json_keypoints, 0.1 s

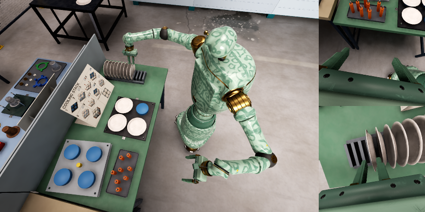R 529 -512 162, 12 23 -96, 88 -47 -1, 24. L 420 446 240, 58 -27 -76, -53 -84 -11, 110. Base. Camera 574 502 1127, -13 -47 -87, -95 30 -2
{"right": {"points": [514.6, -540.3, 277.4, 509.6, -502.0, 161.7, 548.2, -522.5, 161.5]}, "left": {"points": [350.1, 478.4, 331.5, 385.4, 391.2, 232.7, 454.9, 500.1, 246.8]}, "base": [0.0, 0.0, 0.000]}

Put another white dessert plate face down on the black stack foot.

{"right": {"points": [514.9, -538.3, 267.2, 510.1, -500.0, 151.5, 548.6, -520.6, 151.3]}, "left": {"points": [349.9, 478.7, 331.3, 385.2, 391.4, 232.5, 454.7, 500.3, 246.6]}}
